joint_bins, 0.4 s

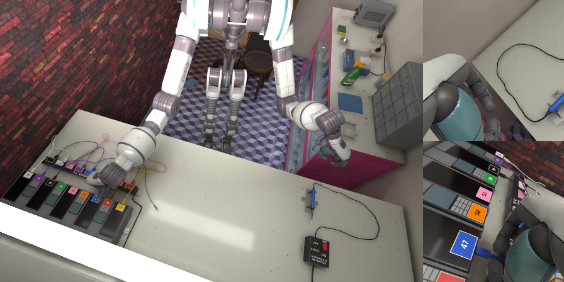R joints 54 13 16 51 -40 -93 89, 780 -611 56, 10 -4 -99, -36 -93 0, 6, tips 24 39 133, 26 77 136, 9 54 92. L joints 30 18 9 111 -15 -110 39, 621 483 200, 0 1 -100, -50 -87 -1, 3, tips 24 -41 133, 27 -75 135, 9 -55 93. Torso joints 569. Base. Camera 1072 -109 1102, -50 2 -86, -4 100 5

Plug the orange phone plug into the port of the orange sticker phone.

122 124 132 156 121 99 131 13 128 128 128 128 128 128 128 128 128 128 128 128 128 128 128 128 6 128 128 128 128 128 128 128 128 128 128 128 128 128
